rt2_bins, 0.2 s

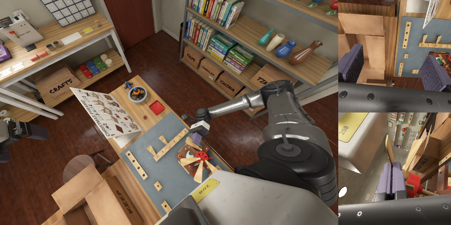R 194 -180 273, -50 83 26, 24 42 -88, 1. L 475 287 502, 0 0 -100, 0 -100 0, 94. Base. Head -35 68. Camera 207 -33 834, 31 -22 -93, -57 -82 0

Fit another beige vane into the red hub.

0 123 130 133 128 150 113 255 128 128 128 128 128 128 0 128 128 128 128 128
